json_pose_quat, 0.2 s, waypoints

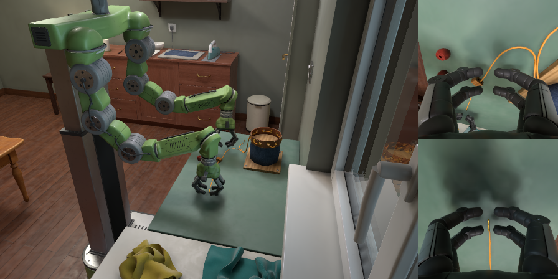R 497 -148 814, 0 0 -100, -100 -6 0, 17, tips 19 -16 130, 18 17 130, -18 16 130, -18 -16 130. L 489 175 847, 1 -25 -97, 93 37 -9, 17, tips 18 17 131, 18 -16 131, -18 -17 131, -18 16 131. Base. Camera 758 -1137 1638, -22 84 -49, 97 25 0
{"right": {"position": [0.497, -0.148, 0.814], "rotation": [0.001, -0.728, 0.685, 0.000], "gripper": 0.017, "thumb": [0.019, -0.016, 0.130], "index": [0.018, 0.017, 0.130], "middle": [-0.018, 0.016, 0.130], "ring": [-0.018, -0.016, 0.130]}, "left": {"position": [0.489, 0.175, 0.847], "rotation": [0.073, 0.553, 0.823, -0.104], "gripper": 0.017, "thumb": [0.018, 0.017, 0.131], "index": [0.018, -0.016, 0.131], "middle": [-0.018, -0.017, 0.131], "ring": [-0.018, 0.016, 0.131]}, "base": [0.000, 0.000, 0.000]}

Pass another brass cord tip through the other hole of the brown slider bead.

{"right": {"position": [0.497, -0.148, 0.821], "rotation": [0.000, -0.728, 0.685, 0.000], "thumb": [0.019, -0.017, 0.131], "index": [0.018, 0.018, 0.130]}, "left": {"position": [0.499, 0.188, 0.847], "rotation": [0.049, 0.423, 0.899, -0.098], "thumb": [0.018, 0.017, 0.130], "ring": [-0.018, 0.017, 0.131]}}
